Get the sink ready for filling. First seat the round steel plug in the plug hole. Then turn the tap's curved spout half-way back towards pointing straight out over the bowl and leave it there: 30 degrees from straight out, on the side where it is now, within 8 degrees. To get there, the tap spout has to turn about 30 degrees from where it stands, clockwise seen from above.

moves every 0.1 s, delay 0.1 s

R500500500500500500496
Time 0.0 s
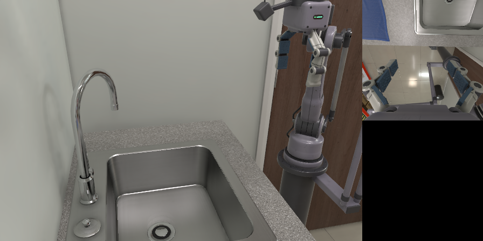C525 R558546400499600499480501598106

R492504500500499501500
R480511501499499502491
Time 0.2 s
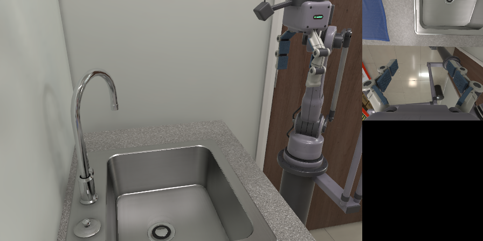C525 R555548400498600499479501598100

R467517502499498503500
R458522502499497503494
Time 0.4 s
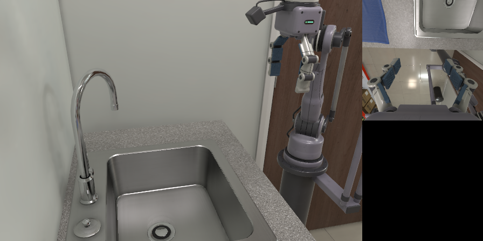C525 R550551400497600498478501598096

R453525502499496504500
R452526502498496505494
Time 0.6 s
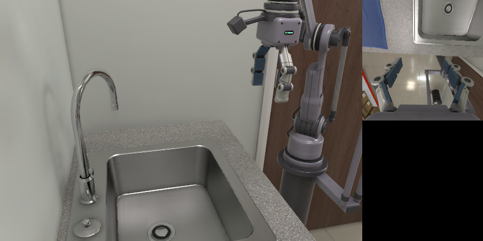C525 R540556401495600498475501597090

R452526502498497505500
R452526502499497504494
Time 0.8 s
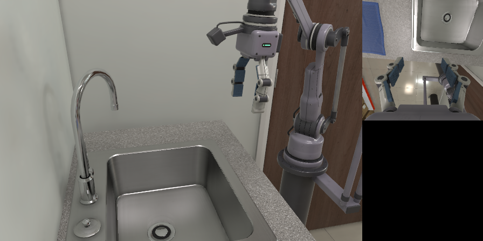C525 R529562401491600496473502596085

R453526502499497504500
R453527502498497505494
